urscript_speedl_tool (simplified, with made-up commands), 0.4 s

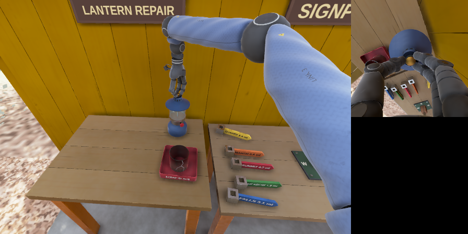R 10 487 825, 0 100 0, 55 0 84, 16, tips 0 -20 176, 15 18 177, -15 19 178. Camera 800, 0 63 78, 100 0 0

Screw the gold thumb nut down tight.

speedl(in_tool([0.000, -0.001, -0.003, 0.00, 0.00, -0.30]), a=5)
rq_move(222)
set_thumb([0.000, -0.031, 0.011])
set_index([0.000, 0.026, 0.008])
set_middle([0.000, 0.025, 0.006])
